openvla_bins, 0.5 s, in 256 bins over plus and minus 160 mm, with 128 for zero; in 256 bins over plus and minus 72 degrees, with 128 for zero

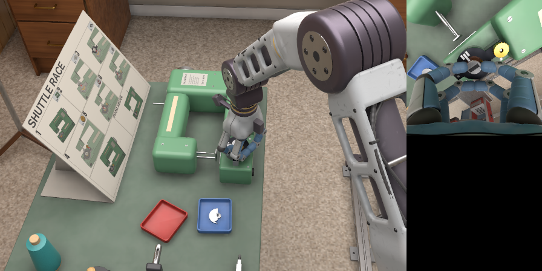R 95 36 1188, 4 65 76, 68 -57 46, 19, tips 18 -17 130, 18 18 130, -18 6 125, -18 -6 126. Base. Camera 999, -4 -66 -75

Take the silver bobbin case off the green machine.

106 109 110 128 128 128 8 128 122 132 128 136 135 128 137 135 128 119 134 128 128 128
